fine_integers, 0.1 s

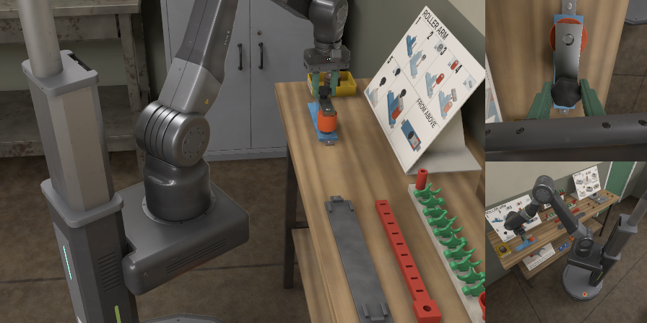R 573 88 98, -1 0 -100, -91 40 0, 36. Base. Camera -466 -988 888, 48 67 -56, 81 -59 -2
57252,8768,9846,17115,-26283,-39,3634,0,0,0

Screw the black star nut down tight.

57249,8798,9869,17262,-26182,-55,4821,12,10,2
